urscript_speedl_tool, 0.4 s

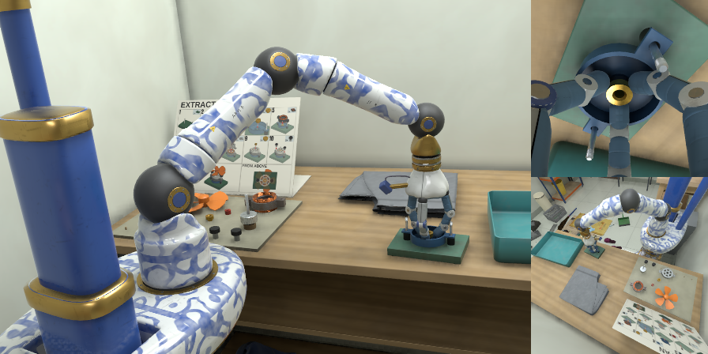R 303 552 1156, 0 100 -1, 47 1 88, 20, tips 0 -18 146, 15 9 145, -17 9 146. Base. Camera 595, -3 32 95, 99 10 0

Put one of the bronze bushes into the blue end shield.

speedl(in_tool([0.000, 0.000, -0.037, 0.00, 0.00, 0.00]), a=5)
rq_move(218)
set_thumb([0.000, 0.000, 0.000])
set_index([0.000, 0.000, 0.000])
set_middle([0.000, 0.000, 0.000])
set_base([0.000, 0.000, 0.000])
